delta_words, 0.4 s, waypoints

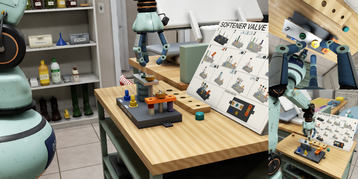R 38 173 968, 0 100 0, 31 0 -95, 42, tips 0 -29 146, 25 14 146, -25 15 146. Base. Camera 340, -1 26 96, 100 5 0

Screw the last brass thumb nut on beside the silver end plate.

R right 7 up 1 away 67 ccw 45 close 1t500499500i500500500m500500500 B500500500
